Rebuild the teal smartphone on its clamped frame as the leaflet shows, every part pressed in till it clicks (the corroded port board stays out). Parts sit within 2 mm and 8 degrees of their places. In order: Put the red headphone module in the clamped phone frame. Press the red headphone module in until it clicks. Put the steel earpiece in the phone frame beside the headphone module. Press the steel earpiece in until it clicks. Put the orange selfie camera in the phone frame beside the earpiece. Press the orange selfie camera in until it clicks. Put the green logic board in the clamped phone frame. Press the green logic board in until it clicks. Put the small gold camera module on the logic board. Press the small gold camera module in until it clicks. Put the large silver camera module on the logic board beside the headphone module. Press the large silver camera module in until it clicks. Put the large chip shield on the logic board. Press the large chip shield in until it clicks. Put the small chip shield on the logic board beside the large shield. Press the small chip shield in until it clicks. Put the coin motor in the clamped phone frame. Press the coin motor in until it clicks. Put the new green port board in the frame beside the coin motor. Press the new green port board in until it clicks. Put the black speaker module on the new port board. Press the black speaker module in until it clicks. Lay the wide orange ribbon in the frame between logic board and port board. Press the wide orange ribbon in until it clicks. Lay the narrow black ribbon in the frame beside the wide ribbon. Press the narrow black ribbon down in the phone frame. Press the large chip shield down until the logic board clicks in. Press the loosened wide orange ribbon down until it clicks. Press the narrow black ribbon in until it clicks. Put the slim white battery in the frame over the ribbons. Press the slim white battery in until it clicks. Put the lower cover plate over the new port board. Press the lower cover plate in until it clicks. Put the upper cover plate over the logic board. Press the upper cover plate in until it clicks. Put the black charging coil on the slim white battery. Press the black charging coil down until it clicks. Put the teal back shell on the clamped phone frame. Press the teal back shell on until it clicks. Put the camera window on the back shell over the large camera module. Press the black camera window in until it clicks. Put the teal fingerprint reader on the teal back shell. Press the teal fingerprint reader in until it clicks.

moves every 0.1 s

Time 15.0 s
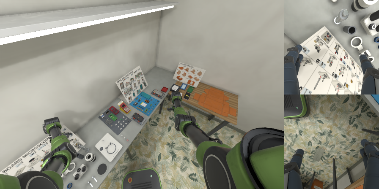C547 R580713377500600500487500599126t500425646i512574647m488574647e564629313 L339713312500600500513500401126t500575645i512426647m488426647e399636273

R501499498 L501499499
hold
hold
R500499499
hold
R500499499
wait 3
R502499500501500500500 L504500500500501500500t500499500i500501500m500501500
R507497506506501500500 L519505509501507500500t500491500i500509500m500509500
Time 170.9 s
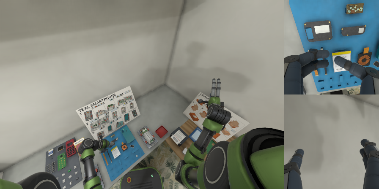C547 R618604363535480592466406493126t500425646i512574647m488574647e556656256 L429721303508600504590490542010t500514629i512487631m488488630e450655223

B464460563
B468463558
B475471546
B484482530
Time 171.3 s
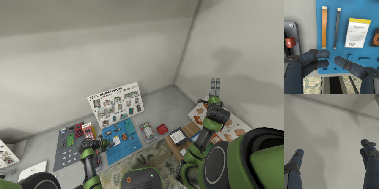C546 R617604364535480592467406492126t500425646i512574647m488574647e555656259 L427721305508600505590491542010t500514629i512487631m488488630e448655224

B494493513
hold
hold
hold
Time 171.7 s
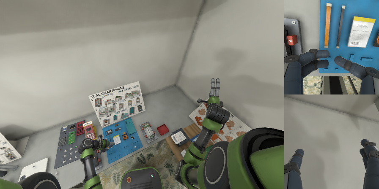C547 R617604363534481592466406493126t500425646i512574647m488574647e558656256 L428722304508600504590490542010t500514629i512487631m488488630e452655220

hold
hold
hold
hold
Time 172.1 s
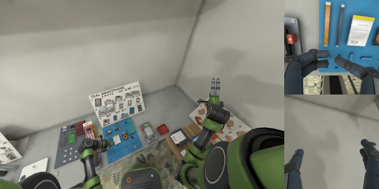C546 R617604364534480592467406492126t500425646i512574647m488574647e556656257 L428721304508600505590491542010t500514629i512487631m488488630e450655221

hold
hold
hold
hold
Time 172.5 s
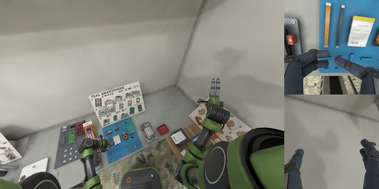C546 R617604363534480592466406493126t500425646i512574647m488574647e557656257 L428721304508600504590491542010t500514629i512487631m488488630e451655221

L499500500
L495501505
L490503511
L483502520
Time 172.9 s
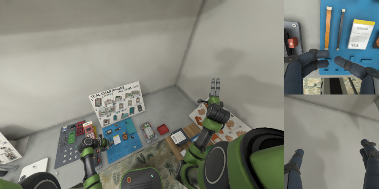C546 R617604364534480592466406493126t500425646i512574647m488574647e557656257 L426722307508600505590491542010t500514629i512487631m488488630e450655223

L478502527500501500500
L478509526
L483516520
L490514511
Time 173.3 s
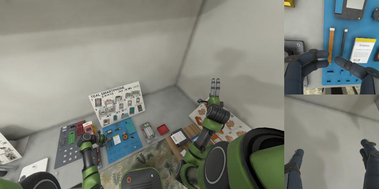C547 R617604363534480592466406493126t500425646i512574647m488574647e557656256 L420726315509600504591491541010t500514629i512487631m488488630e444656232

L495507505
hold
hold
L500500499
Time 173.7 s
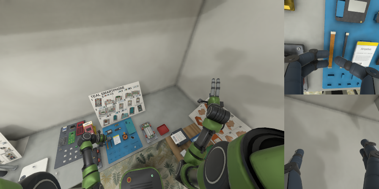C546 R617604363534480592466406493126t500425646i512574647m488574647e557656257 L419727316508600504591491541010t500514629i512487631m488488630e443656234

hold
hold
L500507499
L500513499
L500516499
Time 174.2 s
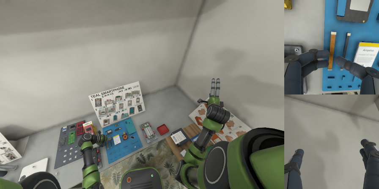C546 R617604363534480592466406493126t500425646i512574647m488574647e557656257 L419730316508600504591491541010t500514629i512487631m488488630e443656234

L500513500
L500509500500499500500
L500506499
hold
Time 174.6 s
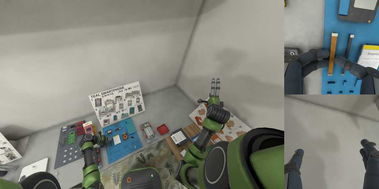C546 R617604363534480592466406493126t500425646i512574647m488574647e557656257 L419733316508600504590491542010t500514629i512487631m488488630e442656235

hold
hold
Lt500495500i500505500m500505500
hold
Lt500495500i500505500m500505500
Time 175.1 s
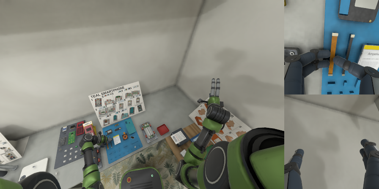C546 R617604363534480592466406493126t500425646i512574647m488574647e557656257 L419733316508600504590491542003t500511629i512490631m488491631e442656235

Lt500495500i500505500m500505500
L500499499t500497500i500501500m500501500
L500497499t500499499i500501499m500501499
L500495499t500499498i500501498m500501498
